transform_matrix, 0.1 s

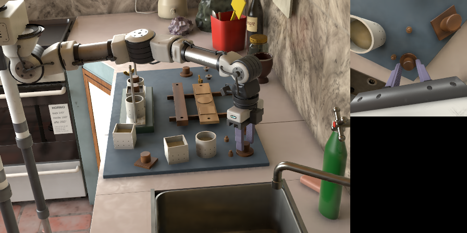R 869 -274 46, 0 0 -100, 71 70 0, 38. Base. Camera 641 -1421 767, 3 88 -48, 100 -6 -6
matrix: -0.705 0.710 0.002 0.869 0.710 0.705 -0.004 -0.274 -0.004 -0.002 -1.000 0.046; gripper: 0.038
base: 0.000 0.000 0.000

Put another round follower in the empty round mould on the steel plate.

matrix: -0.704 0.710 0.002 0.869 0.710 0.704 -0.005 -0.274 -0.004 -0.002 -1.000 0.046; gripper: 0.018
